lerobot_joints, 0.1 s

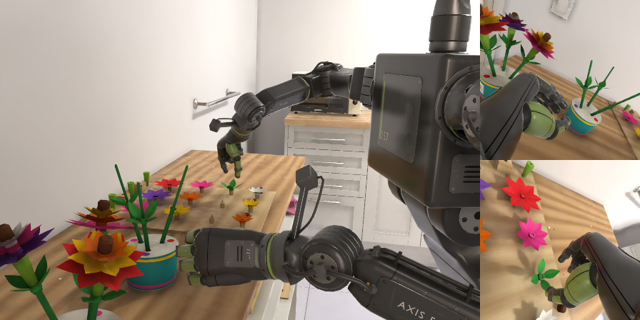R joints 95 86 -110 120 -133 89 -84, 371 -485 80, -13 -7 -99, 51 -86 0, 29, tips 15 16 124, 15 78 126, 6 43 75, -10 40 66, -21 39 59. L joints -4 45 -12 127 43 -28 69, 448 140 130, 30 -87 -40, -95 -25 -16, 11, tips 15 -34 124, 21 -60 125, 4 -60 125, -12 -60 122, -28 -62 109. Torso joints 467. Base. Camera 442 786 419, -7 -97 -23, -100 7 1
{"right_j1.pos": 95.5, "right_j2.pos": 85.7, "right_j3.pos": -109.6, "right_j4.pos": 119.7, "right_j5.pos": -132.9, "right_j6.pos": 88.8, "right_j7.pos": -84.4, "right_grip.pos": 30, "right_thumb_x.pos": 15.1, "right_thumb_y.pos": 16.3, "right_thumb_z.pos": 124.4, "right_index_x.pos": 14.7, "right_index_y.pos": 77.6, "right_index_z.pos": 125.7, "right_middle_x.pos": 6.1, "right_middle_y.pos": 43.2, "right_middle_z.pos": 74.6, "right_ring_x.pos": -9.6, "right_ring_y.pos": 40.2, "right_ring_z.pos": 65.7, "right_little_x.pos": -21.4, "right_little_y.pos": 38.7, "right_little_z.pos": 59.4, "left_j1.pos": -3.5, "left_j2.pos": 44.8, "left_j3.pos": -12.3, "left_j4.pos": 127.0, "left_j5.pos": 43.1, "left_j6.pos": -27.6, "left_j7.pos": 68.8, "left_grip.pos": 12, "left_thumb_x.pos": 14.7, "left_thumb_y.pos": -33.6, "left_thumb_z.pos": 124.3, "left_index_x.pos": 21.0, "left_index_y.pos": -59.5, "left_index_z.pos": 125.4, "left_middle_x.pos": 4.1, "left_middle_y.pos": -59.8, "left_middle_z.pos": 124.9, "left_ring_x.pos": -12.5, "left_ring_y.pos": -60.1, "left_ring_z.pos": 121.8, "left_little_x.pos": -27.8, "left_little_y.pos": -62.1, "left_little_z.pos": 109.3, "t1.pos": 466.8, "forward.pos": 0.0, "left.pos": 0.0, "turn_left.pos": 0.0}

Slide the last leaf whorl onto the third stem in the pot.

{"right_j1.pos": 94.8, "right_j2.pos": 85.7, "right_j3.pos": -109.9, "right_j4.pos": 119.4, "right_j5.pos": -133.2, "right_j6.pos": 88.2, "right_j7.pos": -83.2, "right_grip.pos": 30, "right_thumb_x.pos": 15.1, "right_thumb_y.pos": 16.4, "right_thumb_z.pos": 124.4, "right_index_x.pos": 15.5, "right_index_y.pos": 77.1, "right_index_z.pos": 125.7, "right_middle_x.pos": 6.1, "right_middle_y.pos": 43.2, "right_middle_z.pos": 74.8, "right_ring_x.pos": -9.7, "right_ring_y.pos": 40.3, "right_ring_z.pos": 65.7, "right_little_x.pos": -21.2, "right_little_y.pos": 38.7, "right_little_z.pos": 59.4, "left_j1.pos": -3.5, "left_j2.pos": 44.8, "left_j3.pos": -12.2, "left_j4.pos": 127.0, "left_j5.pos": 43.1, "left_j6.pos": -27.6, "left_j7.pos": 68.8, "left_grip.pos": 11, "left_thumb_x.pos": 14.7, "left_thumb_y.pos": -33.7, "left_thumb_z.pos": 124.3, "left_index_x.pos": 21.0, "left_index_y.pos": -59.2, "left_index_z.pos": 125.7, "left_middle_x.pos": 4.1, "left_middle_y.pos": -59.9, "left_middle_z.pos": 124.9, "left_ring_x.pos": -12.5, "left_ring_y.pos": -60.1, "left_ring_z.pos": 121.8, "left_little_x.pos": -27.8, "left_little_y.pos": -62.1, "left_little_z.pos": 109.3, "t1.pos": 466.9, "forward.pos": -0.1, "left.pos": -0.1, "turn_left.pos": 0.0}
